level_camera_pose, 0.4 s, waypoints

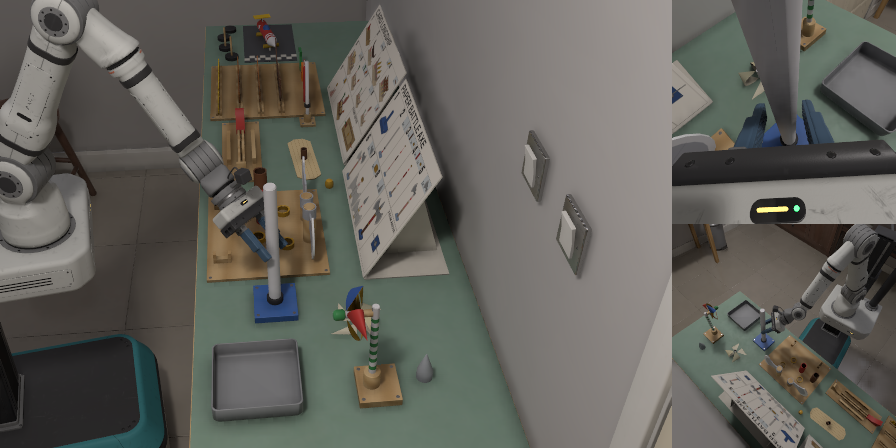R -114 1020 1231, 64 62 -45, -58 0 -82, 40. Base. Camera 1167, 1 61 79, 100 -1 0
R472755558564562455442500418040 B500500500

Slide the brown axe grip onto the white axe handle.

R456752575566563460448501415040
